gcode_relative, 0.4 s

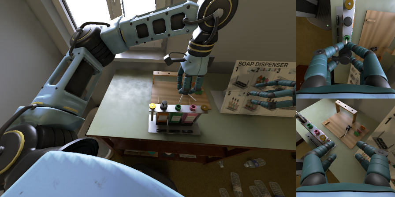R 541 -232 249, 30 70 -64, 91 -41 -2, 50, tips 19 -33 131, 19 33 131, -19 33 131, -19 -33 131. L 423 25 270, -3 -2 -100, 89 45 -4, 4, tips 19 9 130, 19 -12 130, -19 -13 131, -19 11 130. Base. Camera 123 31 534, 57 28 -77, 44 -90 0

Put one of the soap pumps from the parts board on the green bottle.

T1 G91 G1 X-0.2 Y0.5 Z0.2 A0.0 B0.0 C0.0 S50.8
T2 G91 G1 X0.0 Y-0.6 Z-4.1 A0.3 B0.0 C0.1 S0.0
